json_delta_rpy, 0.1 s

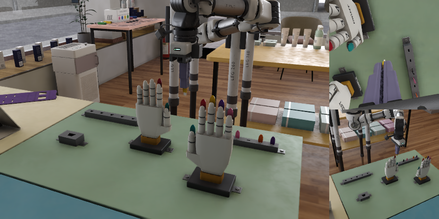R 710 176 194, 1 0 -100, -100 -6 -1, 2. Base. Camera 1477 521 459, -82 -44 -38, -47 88 -1

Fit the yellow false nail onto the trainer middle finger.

{"arm": {"position": {"x": 10.4, "y": -12.5, "z": 15.5}, "grip": 0.00}}
